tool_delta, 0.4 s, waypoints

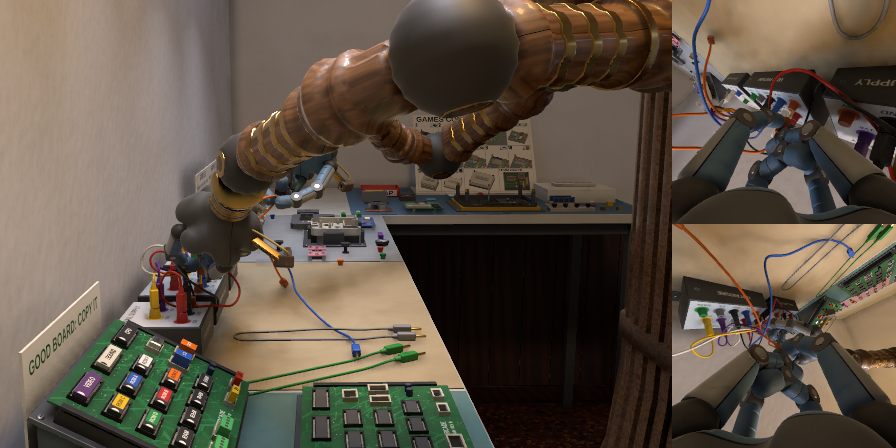R -101 195 1289, -36 59 -72, 4 -77 -64, 0, tips 0 21 145, 9 -1 173, 0 -24 104, -9 -1 173. L -212 284 1194, -35 64 69, 25 77 -59, 0, tips 0 -20 148, 13 0 176, 0 24 106, -13 0 175. Base. Camera 383, 0 18 98, 100 0 0

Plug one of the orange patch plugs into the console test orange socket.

R501500499500500500500t500505494i492501495m500499504r508501495 L500494507500500500500t500494493i481500488m500501507r518500489 B500500500
